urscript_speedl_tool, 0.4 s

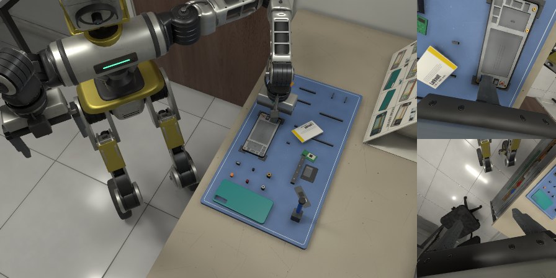R -348 678 450, 0 100 0, 92 0 40, 110. L 169 1031 752, 0 100 0, -90 0 44, 0. Base. Camera 1059, -3 83 55, 100 4 0

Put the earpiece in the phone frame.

speedl(in_tool([0.000, 0.000, 0.000, 0.00, 0.00, 0.00]), a=5) # right
rq_move(0) # right
speedl(in_tool([0.083, 0.018, -0.046, 0.00, 0.00, 0.00]), a=5) # left
rq_move(188) # left
set_base([0.000, 0.000, 0.000])
